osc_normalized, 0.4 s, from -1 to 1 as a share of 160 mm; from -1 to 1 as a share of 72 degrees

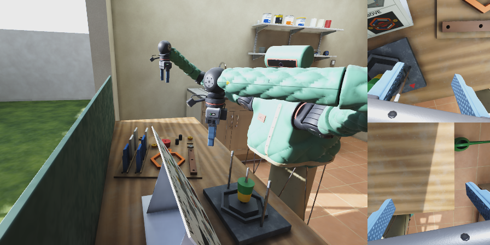R 568 -558 1175, 0 0 -100, 0 -100 0, 110. L 624 199 1055, 0 0 -100, -59 -81 0, 75. Camera 991 785 1344, -37 -87 -32, -92 38 3

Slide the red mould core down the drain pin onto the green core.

[0.002, -0.002, -0.002, 0.000, 0.000, 0.000, -1.00, 0.107, -0.564, -0.149, 0.000, 0.000, 0.000, -0.36]
